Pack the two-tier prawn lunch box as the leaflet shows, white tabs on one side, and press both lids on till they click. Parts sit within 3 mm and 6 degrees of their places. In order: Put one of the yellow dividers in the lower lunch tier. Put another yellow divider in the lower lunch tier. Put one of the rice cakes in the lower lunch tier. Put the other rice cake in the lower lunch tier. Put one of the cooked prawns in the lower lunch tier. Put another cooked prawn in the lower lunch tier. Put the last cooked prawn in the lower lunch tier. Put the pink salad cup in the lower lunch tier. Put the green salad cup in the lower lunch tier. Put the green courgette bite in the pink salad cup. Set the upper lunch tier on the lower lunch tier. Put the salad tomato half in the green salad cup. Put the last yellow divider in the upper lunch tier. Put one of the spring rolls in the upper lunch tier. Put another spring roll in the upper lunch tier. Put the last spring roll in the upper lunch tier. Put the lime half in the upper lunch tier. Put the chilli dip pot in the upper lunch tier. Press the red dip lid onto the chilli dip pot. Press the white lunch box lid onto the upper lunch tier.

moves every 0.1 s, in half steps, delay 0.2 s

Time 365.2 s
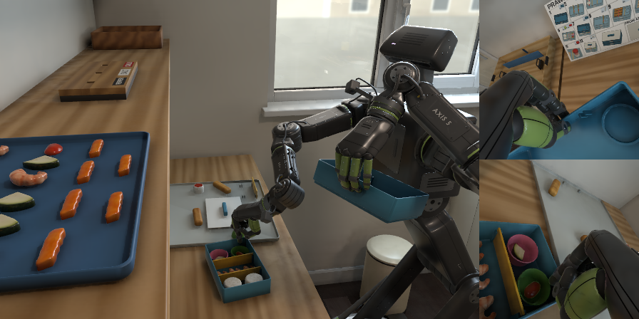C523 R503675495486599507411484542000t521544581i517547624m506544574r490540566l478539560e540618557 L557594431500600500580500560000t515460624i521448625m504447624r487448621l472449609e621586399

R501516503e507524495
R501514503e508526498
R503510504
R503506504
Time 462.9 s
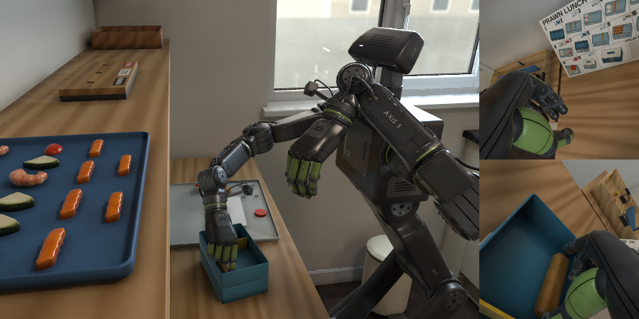C523 R492670462488598488541494409070t514489623i515605624m506544575r490540566l479539559e517618557 L533594428500600500581500558018t515470625i521437625m505437625r488437622l473434609e598586393

Rt501502501
hold
Rt500501500
hold
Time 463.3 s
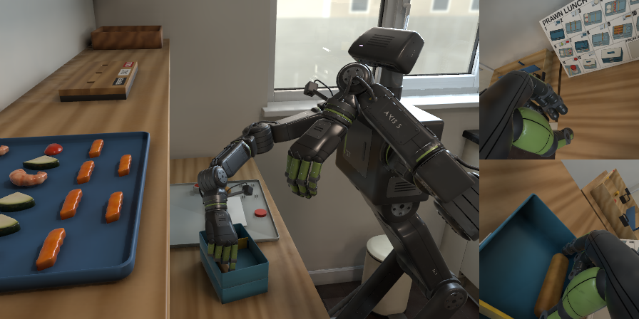C523 R492670462488598488541494409068t515490624i515603625m506544575r490540566l479539559e517618557 L533594428500600500581500558018t515470625i521437625m505437625r488437622l473434609e598586393

hold
R504494502
R504490502
R501484503
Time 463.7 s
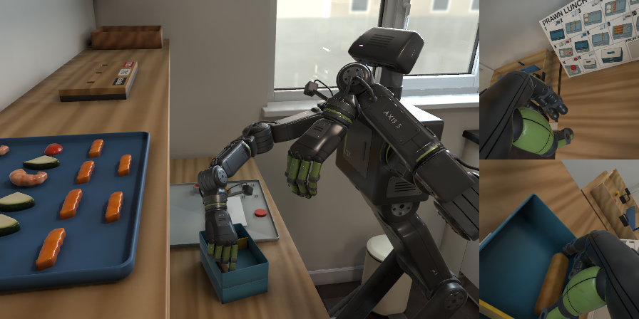C523 R492670462488599488541494409067t515491624i515602625m506544575r490540566l479539559e517617557 L533594428500600500581500558018t515470625i521437625m505437625r488437622l473434609e598586393

R501476503
R503460504
R503446504e494468499
R501440503t500499500e495464497
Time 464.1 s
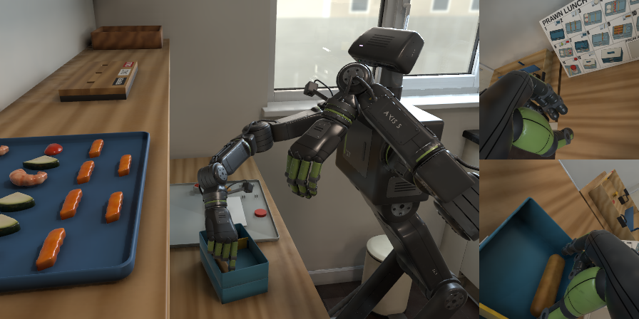C523 R492667462488598488541494409066t515492624i515602625m506544575r490540566l479539559e516615558 L533595428500600500581500558018t515470625i521437625m505437625r488437622l473434609e598586393

R501444503e497472496
R504466502e499482497
hold
hold
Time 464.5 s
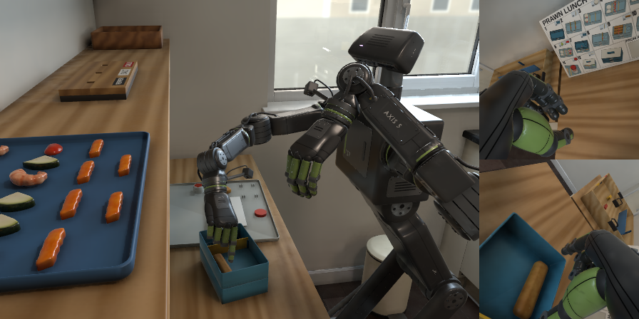C523 R492655462488598488541494409067t515491624i515602625m506544575r490540566l479539559e515608558 L534594428500600500581500558018t515470625i521437625m505437625r488437622l473434609e598586393

hold
R495494518498508499500
R488492532501520498500
R481494544501530498500
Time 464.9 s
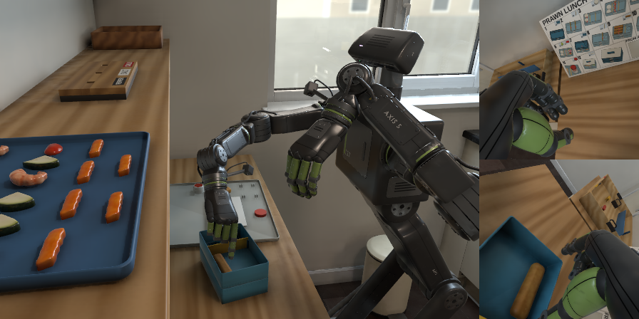C523 R492655462488598488541494409067t515491624i515602625m506544575r490540566l479539559e515608558 L533594428500600500581500558018t515470625i521437625m505437625r488437622l473434609e598586393

R480496550501534498500
R475498555501536498500
R476498553501538498500e495480552
R476498553501538498500e498476551
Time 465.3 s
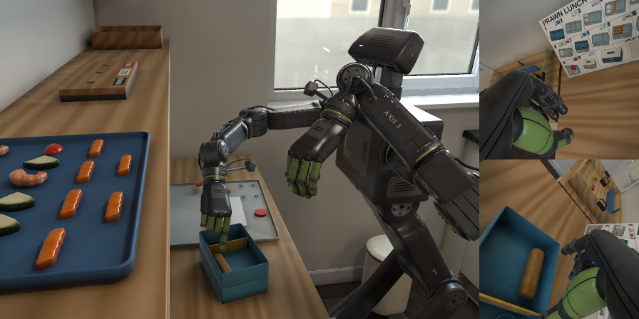C523 R487654472487599492518494402067t515491624i515602625m506544575r490540566l479539559e512605572 L533594428500600500581500558018t515470625i521437625m505437625r488437622l473434609e598586393

R476498553499536497500e497474544
R475500555500536496500e500482543
R475498555502538496500e503480540
R475498555501538498500
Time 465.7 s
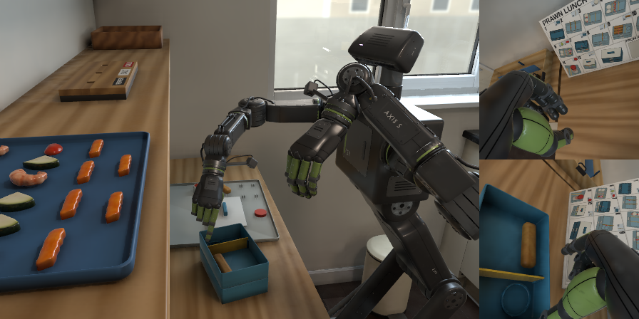C523 R481654484487599496490494401067t515491624i515602625m506544575r490540566l479539559e512600583 L533595428500600500581500558018t515470625i521437625m505437625r488437622l473434609e598586393

R476500553501538498500
R476498553499536497500
R475498555499536497500
R477500556501538498500
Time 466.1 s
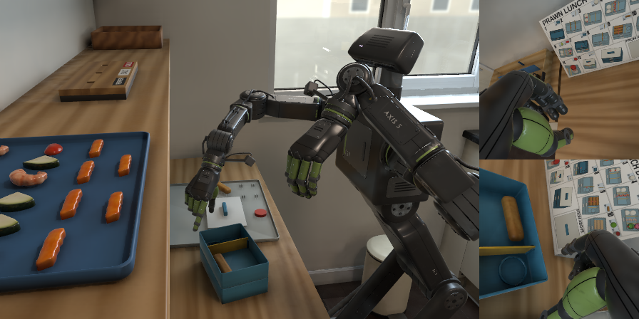C523 R476655495488599500462495408067t515491624i515602625m506544575r490540566l479539559e513597591 L533594428500600500581500558018t515470625i521437625m505437625r488437622l473434609e598586393

R475498555501538498500
R476498553499538497500
R475498555499536497500
R475500555499536497500e507492522
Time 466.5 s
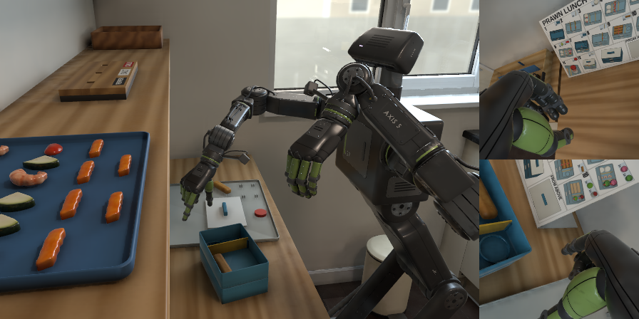C523 R471655506490599503440496420067t515491624i515602625m506544575r490540566l479539559e514596596 L533594428500600500581500558018t515470625i521437625m505437625r488437622l473434609e598586393

R475500555499538497500
R475498555499538497500
R476498553498536499500
R475500555498536499500
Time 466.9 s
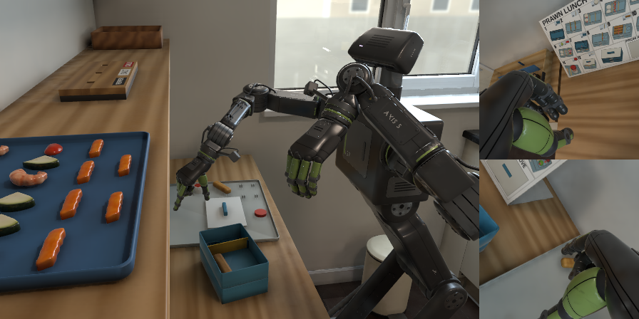C523 R464655519494600504418497443067t515491624i515602625m506544575r490540566l479539559e516595602 L533594428500600500581500558018t515470625i521437625m505437625r488437622l473434609e598586393

R477500556499538497500
R475500555499538497500
R475498555498536499500
R475498555498536499500e502498505
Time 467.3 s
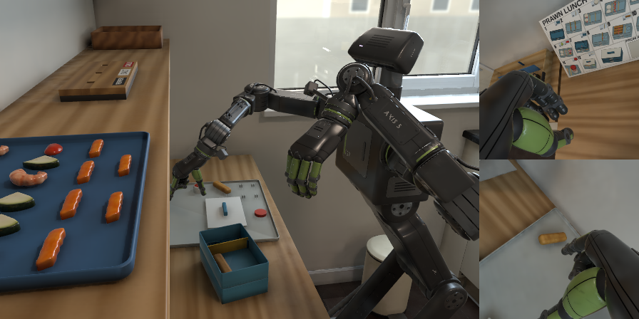C523 R459655530497600504405498469067t515491624i515602625m506544575r490540566l479539559e517596606 L533594428500600500581500558018t515470625i521437625m505437625r488437622l473434609e598586393

R475498555498538499500e501496503
R475498555498538499500e500496500
R477500556498536499500
R477500556499536502500
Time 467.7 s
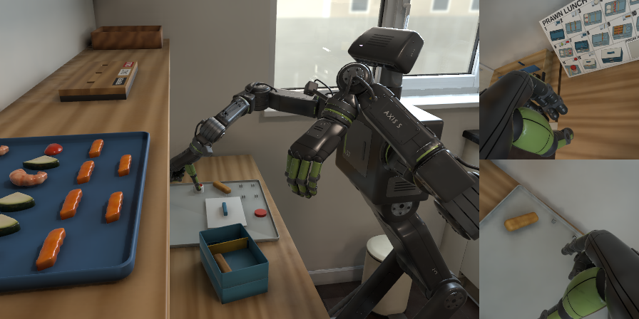C523 R453655542499600503400499497067t515491624i515602625m506544575r490540566l479539559e518595608 L533594428500600500581500558018t515470625i521437625m505437625r488437622l473434609e598586393

R476500553499538502500
R476500553498538499500
R476498553498536499500
R477498556497536501500
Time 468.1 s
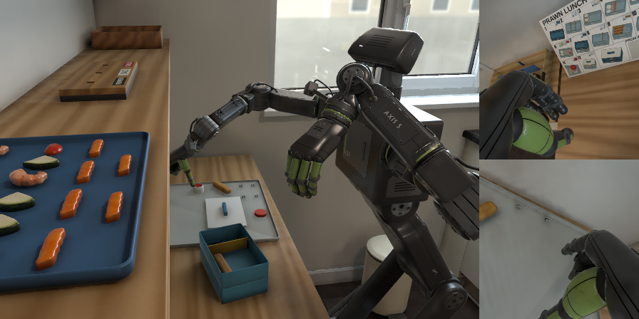C523 R447656554500600502403499525067t515491624i515602625m506544575r490540566l479539559e518596608 L533594428500600500581500558018t515470625i521437625m505437625r488437622l473434609e598586393

R478498554497536501500e496498491
R479498548498532499500
R483496536499526502500
R492500523499516502500
